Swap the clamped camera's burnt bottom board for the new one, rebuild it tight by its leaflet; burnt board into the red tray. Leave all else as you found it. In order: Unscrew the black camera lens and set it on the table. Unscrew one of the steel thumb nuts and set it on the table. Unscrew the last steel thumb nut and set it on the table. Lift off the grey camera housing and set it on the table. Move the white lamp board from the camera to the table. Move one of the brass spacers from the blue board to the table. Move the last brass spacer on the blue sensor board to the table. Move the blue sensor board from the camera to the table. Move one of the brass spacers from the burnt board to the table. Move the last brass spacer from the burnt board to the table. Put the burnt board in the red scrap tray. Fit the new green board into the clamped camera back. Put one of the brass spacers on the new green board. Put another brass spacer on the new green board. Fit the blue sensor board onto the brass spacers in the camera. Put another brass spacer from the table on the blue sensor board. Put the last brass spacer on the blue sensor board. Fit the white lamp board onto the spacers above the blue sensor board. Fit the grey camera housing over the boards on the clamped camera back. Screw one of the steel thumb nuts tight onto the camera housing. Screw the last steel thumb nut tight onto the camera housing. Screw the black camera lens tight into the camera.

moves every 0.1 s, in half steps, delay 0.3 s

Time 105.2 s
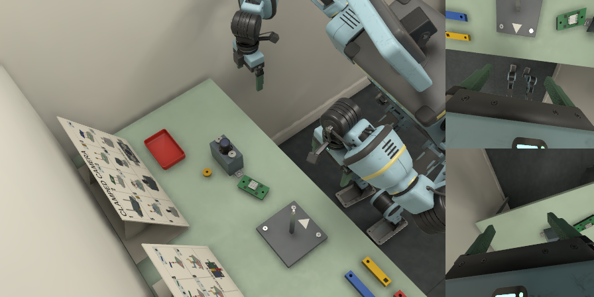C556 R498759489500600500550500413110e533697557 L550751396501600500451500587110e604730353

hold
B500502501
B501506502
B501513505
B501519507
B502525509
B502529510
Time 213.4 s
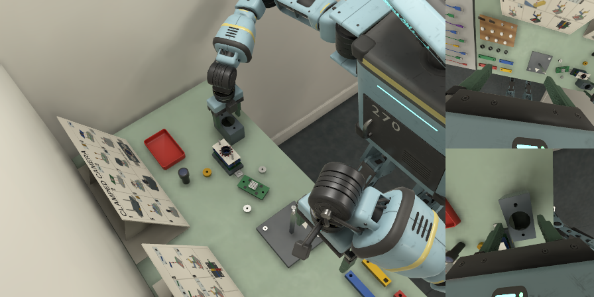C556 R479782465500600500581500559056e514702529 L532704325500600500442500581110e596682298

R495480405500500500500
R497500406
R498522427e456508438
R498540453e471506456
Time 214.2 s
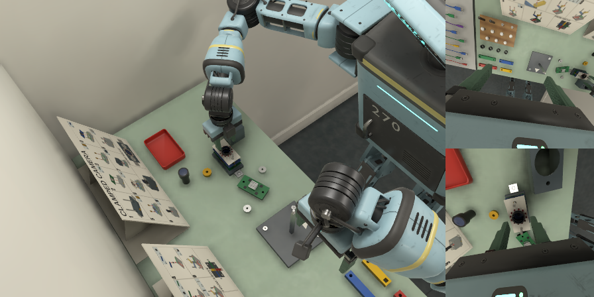C556 R478780437500600501581499559044e497705508 L531704325500600500442500581110e596682298

R500508500
hold
hold
R500500500498500499476
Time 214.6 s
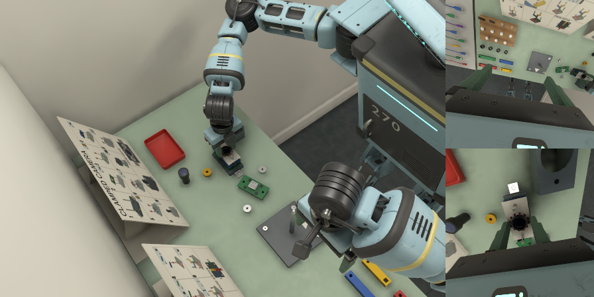C556 R478786437500600500581500559044e497707507 L531704325500600500442500581110e596682298

hold
R502498501500500500500
R502500501
hold
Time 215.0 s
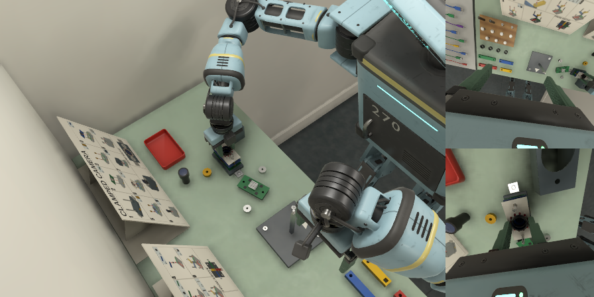C556 R478786436500600500581500559032e497707507 L531704325500600500442500581110e596682298

hold
R500490500
R502476501
R502460501
R499448504
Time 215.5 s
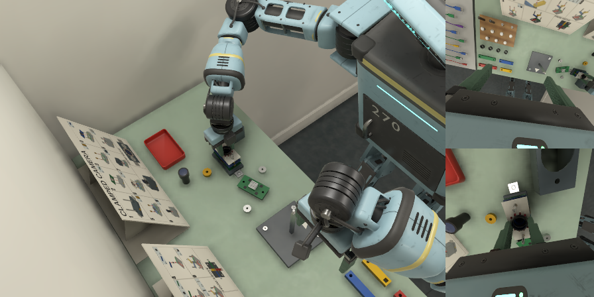C556 R478785436500600500581500559032e497706507 L531704325500600500442500581110e596682298

R488440517
R472442532
R454462554
R439486572
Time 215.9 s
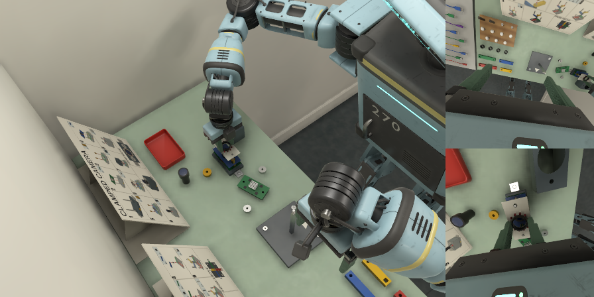C556 R477776437500600500581500559032e499704510 L531704325500600500442500581110e596682298

R434518574
R438546567
R450572557
R464588542e494512492
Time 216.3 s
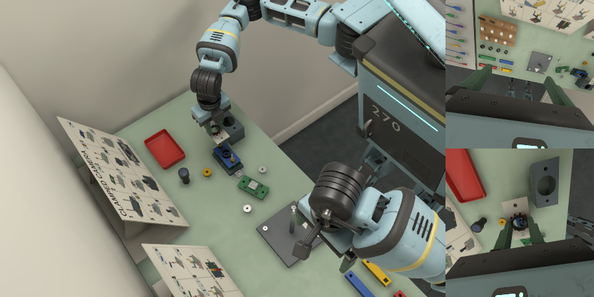C556 R466770450501600500581500559032e503702517 L531704325500600500442500581110e596682298

R478594526
R487588512
R497570503
R498546499
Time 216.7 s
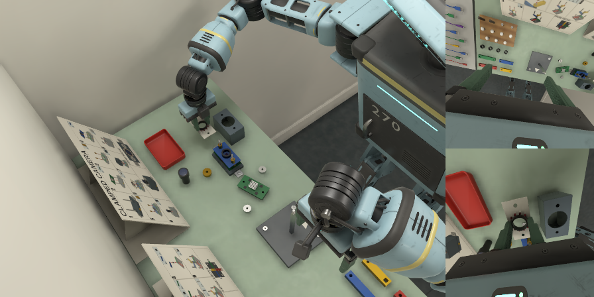C556 R456789461501600500581499559032e502705516 L531704325500600500442500581110e596682298

R501526498
R500514500
R500506500
hold
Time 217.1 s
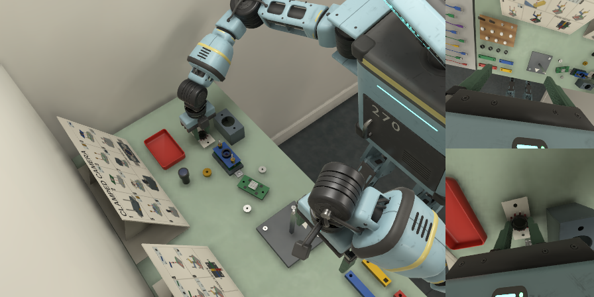C556 R455800462500600500581500559032e501709513 L531704325500600500442500581110e596682298

hold
R500502500500500500512
R500500500
hold
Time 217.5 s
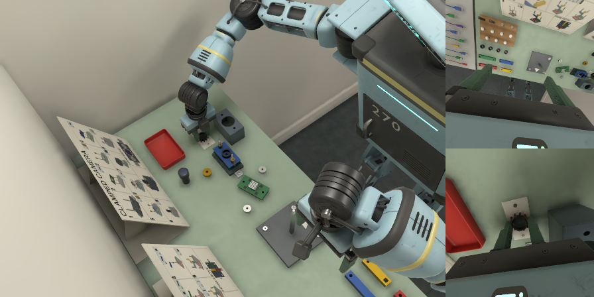C556 R455801462500600500581500559033e501709512 L531704325500600500442500581110e596682298

hold
hold
hold
R500488500
R503470499500500500482
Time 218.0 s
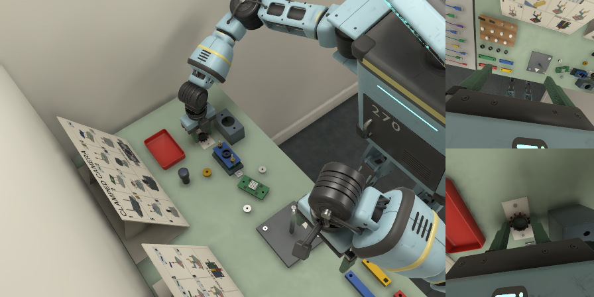C556 R455801462500600500581500559044e501709512 L531704325500600500442500581110e596682298

R509446493
R517426483
R531422466
R544428452
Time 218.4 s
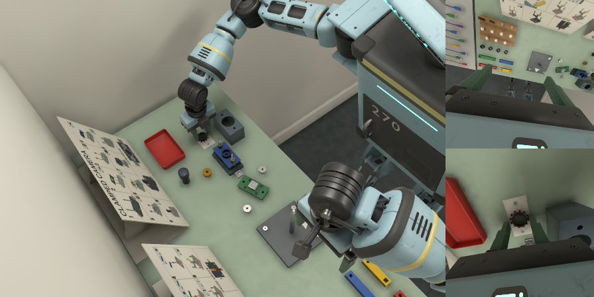C556 R456794461500600500581500559027e502707515 L531704325500600500442500581110e596682298

R554444443
R555462441e488488485
R545486450
R531510466
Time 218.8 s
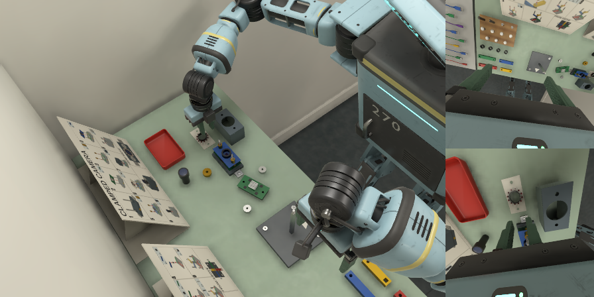C556 R467778450500600500581500559026e503704516 L531704325500600500442500581110e596682298

R515534486501500498500
R504548495
R500550500
R500544500
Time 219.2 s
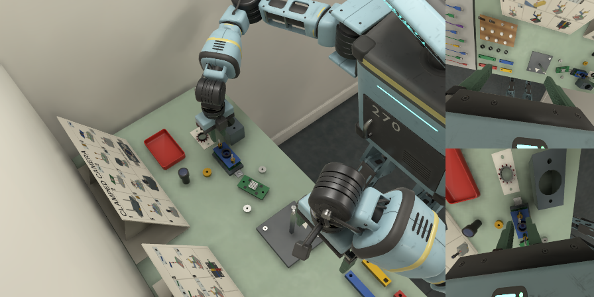C556 R472780444500600500581500559026e500704513 L532704325500600500442500581110e596682298

R500530500
R500516500
R500508500
hold
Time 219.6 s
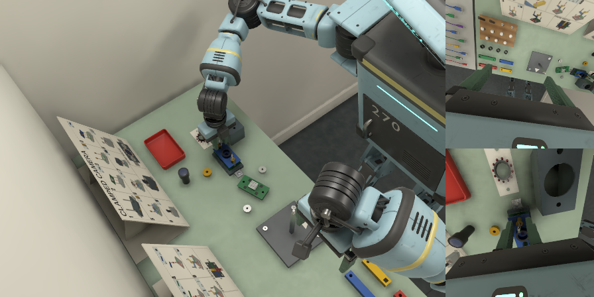C556 R472790444501600500581499559026e499707511 L531704325500600500442500581110e596682298

hold
R500500500500500500474
hold
hold
hold
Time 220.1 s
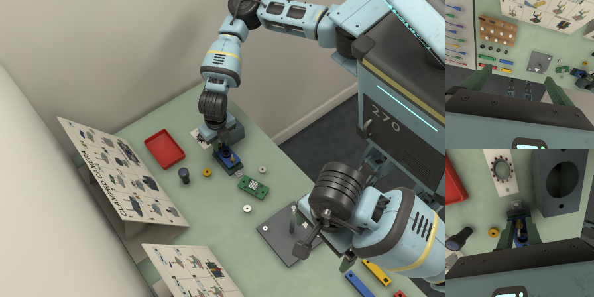C556 R472791444501600500581500559026e499707510 L531704325500600500442500581110e596682298

hold
hold
R500482500
R502462501
R502442501
